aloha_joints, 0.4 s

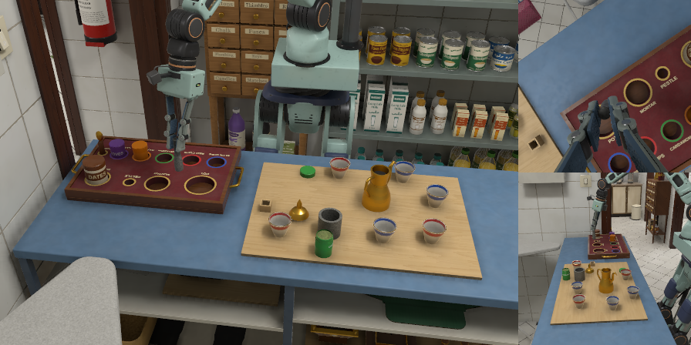R joints 27 33 -2 90 5 41 -12, 573 -283 182, 26 -10 -96, -34 -94 0, 14. Torso joints 417. Base. Camera 1681 76 904, -81 -11 -58, -14 99 0
[0.467, 0.577, -0.042, 1.574, 0.090, 0.716, -0.211, 0.10, 0.417, 0.000, 0.000, 0.000]

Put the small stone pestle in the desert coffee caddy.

[0.630, 0.707, -0.021, 1.419, 0.089, 0.738, -0.249, 0.05, 0.417, 0.000, 0.000, 0.000]
